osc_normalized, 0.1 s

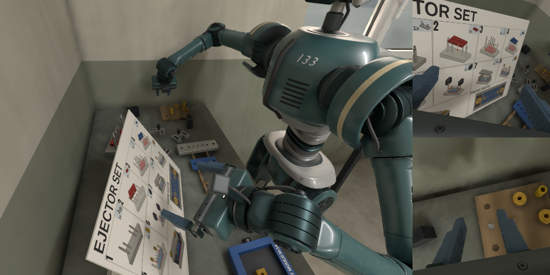R 382 -537 974, 1 -59 -81, -100 -1 -1, 42. L 429 189 1094, 52 -75 -40, -71 -64 28, 110. Base. Camera 498 461 1424, -28 -76 -58, -95 30 7

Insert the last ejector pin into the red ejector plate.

[-0.013, -0.004, -0.038, 0.004, 0.004, -0.077, 0.23, 0.000, 0.000, 0.000, 0.000, 0.000, 0.000, -1.00, 0.000, 0.000, 0.000]
